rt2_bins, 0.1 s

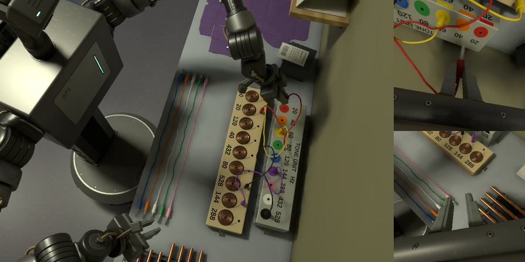R 491 -276 217, 37 52 -77, 88 -45 13, 22. L 697 273 208, 63 11 -77, -26 96 -8, 12. Base. Camera 630 -284 1138, -15 33 -93, 91 42 0

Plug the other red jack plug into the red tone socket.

0 128 128 128 128 128 128 204 131 134 113 133 124 124 255 128 128 128
